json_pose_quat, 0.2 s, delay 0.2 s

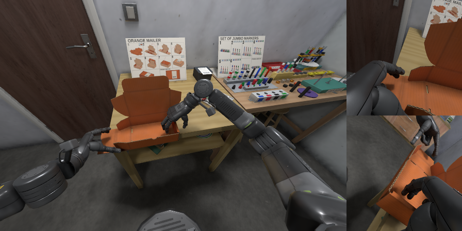R 485 -114 837, 1 2 -100, -9 100 2, 72, tips 15 3 125, 23 90 126, 6 90 125, -10 39 66, -22 39 59. L 463 160 849, 39 -66 -64, -89 -46 -6, 96, tips 15 12 123, 24 -106 124, 6 -107 125, -10 -40 67, -21 -39 60. Base. Head -12 36. Camera 157 -18 1268, 68 -17 -71, -21 -98 3
{"right": {"position": [0.485, -0.114, 0.837], "rotation": [0.005, -0.044, 0.999, 0.009], "gripper": 0.072, "thumb": [0.015, 0.003, 0.125], "index": [0.023, 0.090, 0.126], "middle": [0.006, 0.090, 0.125], "ring": [-0.010, 0.039, 0.066], "little": [-0.022, 0.039, 0.059]}, "left": {"position": [0.463, 0.160, 0.849], "rotation": [0.196, 0.766, -0.483, 0.376], "gripper": 0.096, "thumb": [0.015, 0.012, 0.123], "index": [0.024, -0.106, 0.124], "middle": [0.006, -0.107, 0.125], "ring": [-0.010, -0.040, 0.067], "little": [-0.021, -0.039, 0.060]}, "base": [0.000, 0.000, 0.000], "head": [-0.213, 0.637]}

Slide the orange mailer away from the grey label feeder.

{"right": {"position": [0.491, -0.097, 0.878], "rotation": [0.000, -0.031, 1.000, 0.006], "index": [0.023, 0.090, 0.125], "middle": [0.006, 0.091, 0.125], "ring": [-0.010, 0.041, 0.069], "little": [-0.021, 0.039, 0.059]}, "left": {"thumb": [0.015, 0.013, 0.123]}, "head": [-0.211, 0.637]}
